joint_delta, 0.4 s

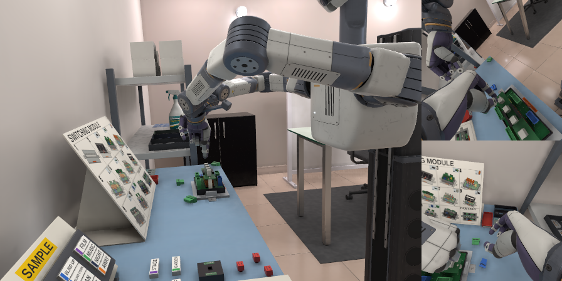R joints 112 84 -115 123 -111 43 -106, 515 -298 164, 13 49 -86, 97 -26 0, 10, tips 15 29 124, 15 65 126, 6 44 75, -10 40 66, -22 39 60. L joints 107 -4 -117 78 -38 39 133, 467 -190 116, 0 1 -100, 21 98 1, 0, tips 15 -40 124, 17 -51 126, 7 -44 69, -10 -41 61, -22 -40 55. Torso joints 636. Base. Camera 560 860 351, -11 -98 -18, -99 12 -6

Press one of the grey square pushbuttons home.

R500500500500499500501500t500500500i500499500m500500499r500500500l501500499 L492504501507487489503500t500496499i501505498m500500501r500500500l500500500 B500500500
